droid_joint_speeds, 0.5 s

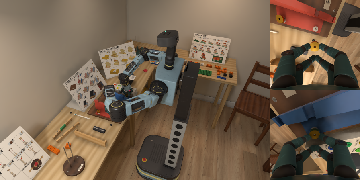R joints 78 27 -104 98 76 -89 92, 404 -123 51, -8 -26 -96, 96 -29 0, 16, tips 17 -16 129, 19 16 130, -19 5 131, -19 -5 131. L joints 101 62 -114 122 88 -75 73, 399 226 142, 0 0 -100, -97 -26 0, 19, tips 19 17 130, 19 -18 130, -19 -3 130, -19 6 130. Torso joints 713. Base. Camera -122 1133 1212, 27 -73 -64, -93 -35 1

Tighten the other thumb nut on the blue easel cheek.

[-0.05, 0.00, 0.06, -0.06, 0.06, -0.03, 0.29, 1.00, 0.000, 0.000, 0.000, 0.000, 0.000, 0.000, 0.000, 0.000, 0.000, 0.000, 0.000, 0.000, 0.00, 0.00, 0.00, -0.01, 0.00, 0.00, -0.01, 0.96, 0.000, 0.000, 0.000, 0.000, 0.000, 0.000, 0.000, 0.000, 0.000, 0.000, 0.000, 0.000, 0.000, 0.000, 0.000, 0.000]
